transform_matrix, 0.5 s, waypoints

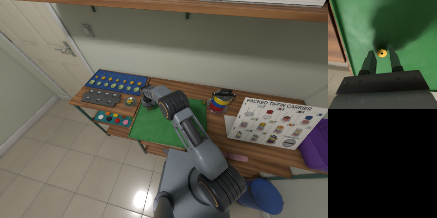R 470 420 35, 1 0 -100, 43 -91 0, 34. Base. Head 14 55. Camera 9 184 744, 55 14 -82, 25 -97 0
matrix: 0.905 0.425 0.008 0.470 0.425 -0.905 0.003 0.420 0.009 0.001 -1.000 0.035; gripper: 0.034
base: 0.000 0.000 0.000
head: 0.253 0.968

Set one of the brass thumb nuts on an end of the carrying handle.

matrix: 0.905 0.425 0.010 0.470 0.425 -0.905 0.004 0.421 0.011 0.000 -1.000 0.021; gripper: 0.000
